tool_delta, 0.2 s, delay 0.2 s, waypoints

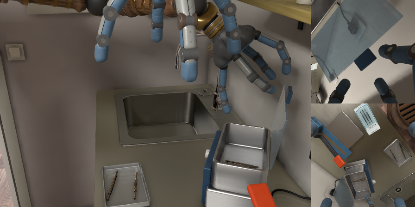R 23 139 522, 0 100 0, -19 0 98, 195, tips 0 -110 179, 109 0 179, 0 109 179, -109 0 179. L 290 296 791, 72 65 -25, 33 0 95, 79, tips 0 50 179, 138 0 162, 0 -49 179, -45 0 179. Camera 649, 0 41 91, 100 0 0

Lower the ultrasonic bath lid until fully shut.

R499498501500500500500 L489499548500499500499i501500499m500500500r500500500
